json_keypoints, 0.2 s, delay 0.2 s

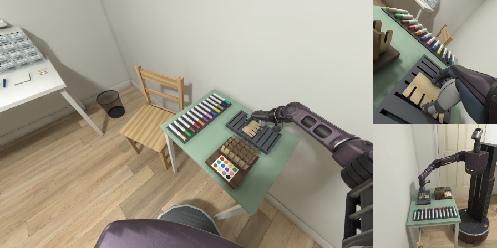R 600 -183 35, 0 0 -100, 57 82 0, 47, tips 12 6 105, 20 64 105, 5 67 105, -8 34 51, -18 34 46. Base. Camera 123 19 569, 59 18 -79, 28 -96 0
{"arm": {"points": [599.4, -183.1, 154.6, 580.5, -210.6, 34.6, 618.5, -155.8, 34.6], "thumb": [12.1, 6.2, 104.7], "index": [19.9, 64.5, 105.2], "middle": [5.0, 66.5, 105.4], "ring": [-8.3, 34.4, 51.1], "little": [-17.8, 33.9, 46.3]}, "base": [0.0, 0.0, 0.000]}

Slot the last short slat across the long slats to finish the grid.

{"arm": {"points": [616.3, -155.6, 152.9, 602.0, -177.2, 32.9, 630.5, -133.8, 32.9], "thumb": [12.4, 10.8, 104.7], "index": [19.8, 63.4, 105.2], "middle": [4.9, 64.9, 105.3], "ring": [-8.4, 34.0, 51.3], "little": [-17.4, 33.6, 46.6]}, "base": [0.2, -0.2, 0.001]}
